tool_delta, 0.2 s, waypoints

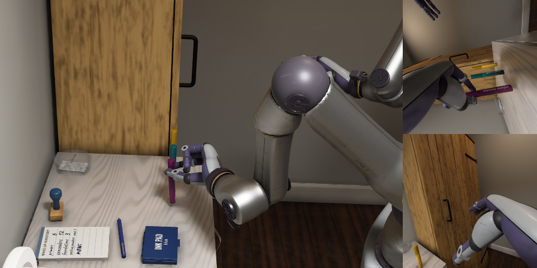R 268 607 1423, -83 54 11, -17 -45 88, 106, tips 16 -12 136, 28 115 137, 6 116 138, -18 116 134. L -19 732 1202, -86 32 41, -32 30 -90, 0, tips 15 -36 137, 23 -63 139, 6 -32 85, -11 -28 76. Camera 843, 3 47 88, 100 -6 0

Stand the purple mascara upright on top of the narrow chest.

R500500500 L502500501504491500500t501493499i499507498m500500502r500500500
